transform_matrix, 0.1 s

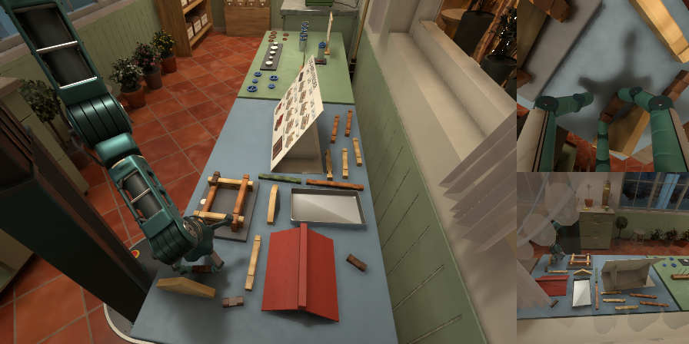R 143 -318 33, -1 0 -100, -56 -83 1, 47, tips 0 -25 149, 31 18 152, -30 18 152. Base. Camera 103 -655 666, 39 58 -71, 81 -58 -3
matrix: 0.829 -0.558 -0.009 0.143 -0.559 -0.829 -0.002 -0.318 -0.006 0.007 -1.000 0.033; gripper: 0.047; thumb: 0.000 -0.025 0.149; index: 0.031 0.018 0.152; middle: -0.030 0.018 0.152
base: 0.000 0.000 0.000

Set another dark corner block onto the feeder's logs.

matrix: 0.757 -0.650 -0.068 0.149 -0.652 -0.758 -0.023 -0.310 -0.037 0.062 -0.997 0.057; gripper: 0.032; thumb: 0.000 -0.024 0.148; index: 0.015 0.008 0.147; middle: -0.015 0.008 0.147
